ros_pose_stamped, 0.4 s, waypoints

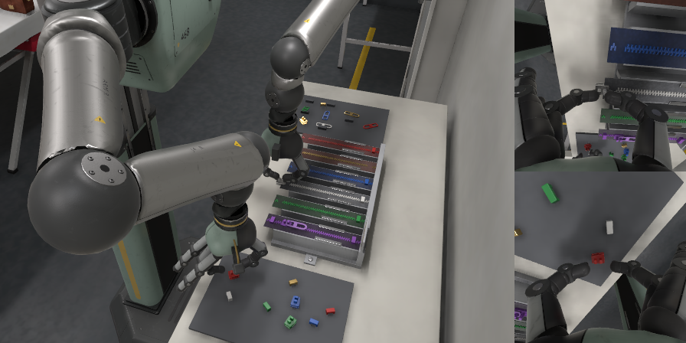R 299 -283 27, -2 -2 -100, -83 -55 3, 26, tips 0 -23 129, 23 102 129, 0 21 131, -23 102 129. L 323 -33 55, -1 0 -100, 100 0 -1, 6, tips 0 15 129, 23 -92 138, 0 -9 131, -23 -91 138. Base. Camera 511 -760 761, -23 70 -67, 95 31 0
right_pose: {position: {x: 0.2987, y: -0.2826, z: 0.0267}, orientation: {x: 0.881, y: -0.472, z: -0.005, w: 0.015}}
right_gripper: {position: 0.0265}
right_thumb: {thumb_x: 0.0000, thumb_y: -0.0231, thumb_z: 0.1286}
right_index: {index_x: 0.0230, index_y: 0.1023, index_z: 0.1294}
right_middle: {middle_x: 0.0000, middle_y: 0.0210, middle_z: 0.1307}
right_ring: {ring_x: -0.0230, ring_y: 0.1022, ring_z: 0.1292}
left_pose: {position: {x: 0.3235, y: -0.0330, z: 0.0552}, orientation: {x: -0.707, y: -0.707, z: 0.002, w: 0.004}}
left_gripper: {position: 0.0062}
left_thumb: {thumb_x: 0.0000, thumb_y: 0.0149, thumb_z: 0.1293}
left_index: {index_x: 0.0230, index_y: -0.0916, index_z: 0.1377}
left_middle: {middle_x: 0.0000, middle_y: -0.0090, middle_z: 0.1308}
left_ring: {ring_x: -0.0230, ring_y: -0.0908, ring_z: 0.1378}
base: {forward: 0.0000, left: 0.0000, turn_left: 0.000}

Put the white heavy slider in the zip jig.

right_gripper: {position: 0.0264}
right_thumb: {thumb_x: 0.0000, thumb_y: -0.0232, thumb_z: 0.1286}
right_index: {index_x: 0.0230, index_y: 0.1016, index_z: 0.1300}
right_middle: {middle_x: 0.0000, middle_y: 0.0203, middle_z: 0.1306}
right_ring: {ring_x: -0.0230, ring_y: 0.1022, ring_z: 0.1291}
left_pose: {position: {x: 0.3273, y: -0.0330, z: 0.0546}, orientation: {x: -0.707, y: -0.707, z: 0.002, w: 0.004}}
left_gripper: {position: 0.0000}
left_thumb: {thumb_x: 0.0000, thumb_y: 0.0121, thumb_z: 0.1279}
left_index: {index_x: 0.0230, index_y: -0.0915, index_z: 0.1378}
left_middle: {middle_x: 0.0000, middle_y: -0.0052, middle_z: 0.1288}
left_ring: {ring_x: -0.0230, ring_y: -0.0909, ring_z: 0.1377}
